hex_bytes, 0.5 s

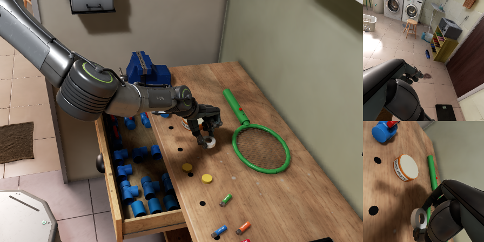R 145 839 965, 38 91 -18, 43 0 90, 26, tips 17 26 148, 18 87 149, 7 52 79, -11 48 71, -25 48 64. L -764 753 1754, 74 65 19, 41 -22 -88, 114, tips 18 13 147, 25 -124 148, 5 -124 149, -15 -125 145, -33 -123 122. Camera 1058, 4 62 78, 100 -7 0

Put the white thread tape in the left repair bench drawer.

C1D93C4E06758004CAE7280080080080080080080080E7E77F48027E67FA80D7E87FD7FF7FB800800800000800800800800800800800800800800800800800800800
